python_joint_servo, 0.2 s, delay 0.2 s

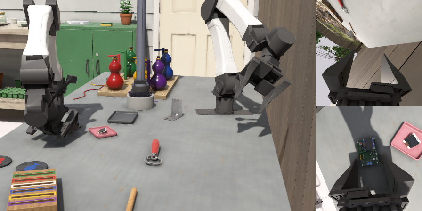R joints 7 33 99 76 77 23, 292 -215 20, -48 17 -86, 34 94 0, 70. L joints -26 -23 143 11 47 5, 362 315 115, 79 -37 -48, 9 85 -51, 75. Camera 1512 46 424, -96 1 -27, 1 100 2
right.servo_j([0.121, 0.570, 1.722, 1.331, 1.341, 0.410])
right.gripper.move(0.070)
left.servo_j([-0.454, -0.398, 2.495, 0.193, 0.822, 0.089])
left.gripper.move(0.075)

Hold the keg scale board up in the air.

right.servo_j([0.119, 0.581, 1.731, 1.311, 1.341, 0.408])
